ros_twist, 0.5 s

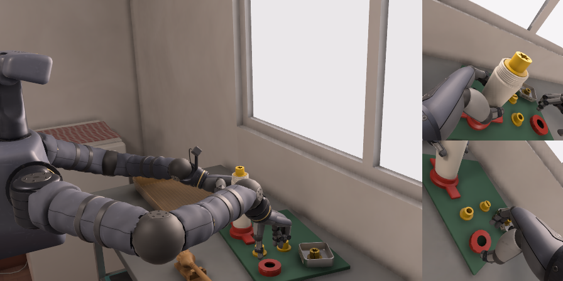R 601 -298 78, 0 0 -100, 93 38 0, 60, tips 15 9 125, 23 84 126, 6 84 125, -10 40 66, -21 39 59. L 639 -87 116, 15 -85 -50, -99 -17 0, 44, tips 16 -15 124, 24 -72 125, 7 -75 125, -10 -43 56, -22 -42 51. Base. Camera 12 -1266 725, 39 87 -29, 90 -43 -5

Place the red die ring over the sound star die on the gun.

right_twist: {linear: {x: -0.001, y: -0.002, z: -0.063}, angular: {x: 0.00, y: 0.00, z: 0.00}}
right_gripper: {position: 0.073}
right_thumb: {thumb_x: 0.000, thumb_y: -0.011, thumb_z: 0.000}
right_index: {index_x: 0.000, index_y: 0.011, index_z: 0.000}
right_middle: {middle_x: 0.000, middle_y: 0.014, middle_z: 0.000}
right_ring: {ring_x: 0.000, ring_y: 0.000, ring_z: 0.000}
right_little: {little_x: 0.000, little_y: 0.000, little_z: 0.000}
left_twist: {linear: {x: 0.000, y: 0.000, z: 0.000}, angular: {x: 0.00, y: 0.00, z: 0.00}}
left_gripper: {position: 0.029}
left_thumb: {thumb_x: 0.000, thumb_y: 0.000, thumb_z: 0.000}
left_index: {index_x: 0.000, index_y: 0.000, index_z: 0.000}
left_middle: {middle_x: 0.000, middle_y: 0.000, middle_z: 0.000}
left_ring: {ring_x: 0.000, ring_y: 0.000, ring_z: 0.000}
left_little: {little_x: 0.000, little_y: 0.000, little_z: 0.000}
cmd_vel: {linear: {x: 0.000, y: 0.000}, angular: {z: 0.000}}
